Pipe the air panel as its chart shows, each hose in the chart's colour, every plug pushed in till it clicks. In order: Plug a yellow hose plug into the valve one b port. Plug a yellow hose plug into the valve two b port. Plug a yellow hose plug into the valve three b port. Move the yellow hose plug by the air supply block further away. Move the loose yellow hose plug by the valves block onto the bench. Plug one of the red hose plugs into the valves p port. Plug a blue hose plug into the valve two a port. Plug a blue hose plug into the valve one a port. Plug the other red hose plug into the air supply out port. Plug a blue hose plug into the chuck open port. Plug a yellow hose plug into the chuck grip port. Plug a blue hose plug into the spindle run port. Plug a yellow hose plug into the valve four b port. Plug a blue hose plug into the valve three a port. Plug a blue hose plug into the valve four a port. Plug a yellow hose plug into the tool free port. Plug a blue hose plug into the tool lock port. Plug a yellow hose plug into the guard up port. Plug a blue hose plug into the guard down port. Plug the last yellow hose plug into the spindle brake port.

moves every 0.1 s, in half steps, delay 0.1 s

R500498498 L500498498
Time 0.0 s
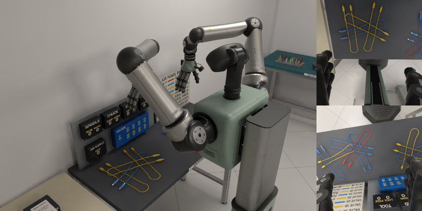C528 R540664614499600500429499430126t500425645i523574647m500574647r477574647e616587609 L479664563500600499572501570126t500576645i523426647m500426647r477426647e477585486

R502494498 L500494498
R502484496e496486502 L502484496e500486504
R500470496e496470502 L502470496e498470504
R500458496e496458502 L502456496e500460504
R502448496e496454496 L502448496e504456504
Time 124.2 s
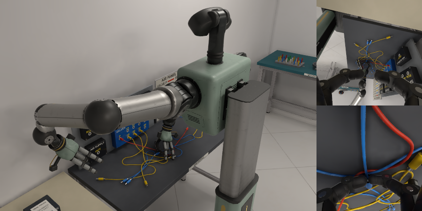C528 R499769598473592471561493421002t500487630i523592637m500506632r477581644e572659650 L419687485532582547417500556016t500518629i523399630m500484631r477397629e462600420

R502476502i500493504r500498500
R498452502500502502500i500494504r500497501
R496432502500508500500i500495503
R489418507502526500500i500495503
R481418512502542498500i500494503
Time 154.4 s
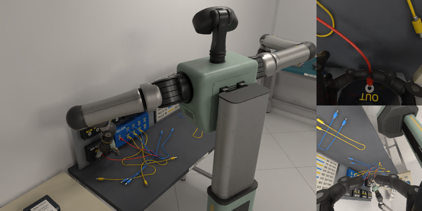C528 R627687656447582477539500408016t500482629i523601630m500516631r477602629e685616601 L422752570479594526429504429002t500512630i523423645m500493631r477422645e423641488

L494498503
L494500503
L494500503
L494498503
L494498503
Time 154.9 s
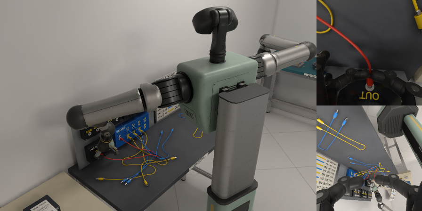C528 R627687656447582477539500408016t500482629i523601630m500516631r477602629e685616601 L421752571479594526429504429001t500512630i523423645m500493631r477422645e422642489

Lt500494496m500509495
Lt500493496m500510494
Lt500492495m500512493
Lm500513492
Lt500490494m500515490
L493498505502500502500m500516490
L489498509
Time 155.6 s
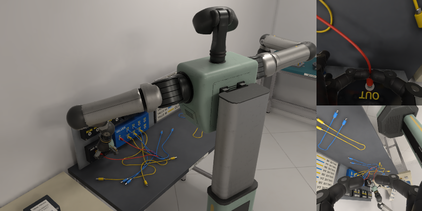C528 R627687656447582477539500408016t500482629i523601630m500516631r477602629e685616602 L420752572479594526429503429001t500512629i523423645m500493631r477422645e422642490

L484496512
L480494516
L475492521
L471490527e498498520
L473490527e496492518
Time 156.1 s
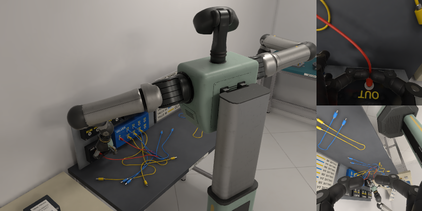C528 R627687656447582477539500408016t500482629i523601630m500516631r477602629e685616602 L419752572479594525429503430001t500511629i523423645m500493631r477422645e422642491

L475488527e497492512
L486494516e500500502
L493494509e500500496
L498498504
L504500500
